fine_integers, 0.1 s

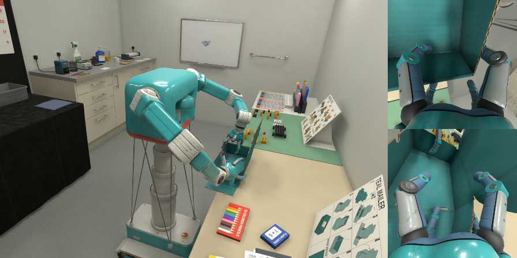R 435 -77 835, 31 90 -29, 88 -40 -28, 100, tips 0 -57 123, 56 0 123, 0 56 123, -47 0 125. L 364 165 825, -23 12 -97, -74 -66 9, 101, tips 0 57 123, 55 0 124, 0 -57 123, -56 0 123. Base. Camera 544 -1134 1511, -28 87 -41, 94 33 5
43497,-7666,83550,-18040,-9192,-10789,9984,0,-5708,12342,5647,0,12349,0,5615,12308,-4729,0,12540,36438,16491,82502,-28218,12793,4038,10066,0,5711,12291,5523,0,12350,0,-5696,12321,-5640,0,12341,0,0,0

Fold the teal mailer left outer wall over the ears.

43218,-8513,81621,-18195,-9357,-10755,10023,0,-5723,12340,5679,0,12345,0,5601,12302,-9497,0,10633,36554,16643,83098,-28183,12740,3789,10016,0,5659,12233,5637,0,12329,0,-5674,12331,-5653,0,12334,-4,0,0
